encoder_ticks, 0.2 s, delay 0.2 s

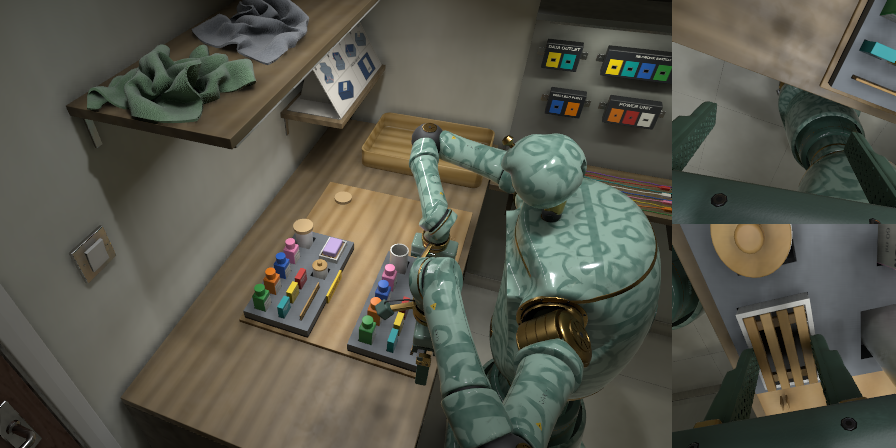R joints 108 27 -99 134 -123 107 -10, 328 -101 70, -1 -12 -99, 99 -13 0, 45. L joints 145 70 -101 139 163 -121 112, 318 265 230, 0 0 -100, 0 -100 0, 110. Torso joints 238. Base. Camera 328 828 1058, 20 -72 -67, -97 -25 -3
3272,2351,919,3577,651,3268,1939,45,3694,2840,904,3632,3908,667,3325,110,238,0,0,2048

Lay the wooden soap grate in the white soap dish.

3273,2352,918,3578,649,3267,1940,60,3694,2841,904,3632,3908,667,3325,110,238,0,0,2048
